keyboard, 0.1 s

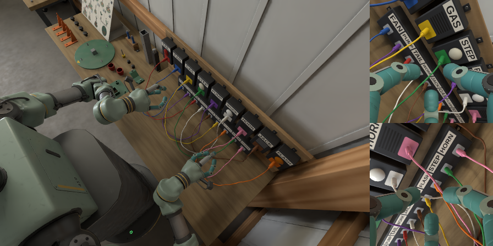R 123 737 177, 72 32 61, -24 95 -20, 31, tips 0 -23 147, 20 12 147, -20 12 146. L -85 646 425, 69 42 59, 32 -91 28, 31, tips 0 24 147, 20 -11 147, -20 -12 147. Base. Camera 894, 2 91 41, 100 -2 0

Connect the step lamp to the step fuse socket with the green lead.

esc
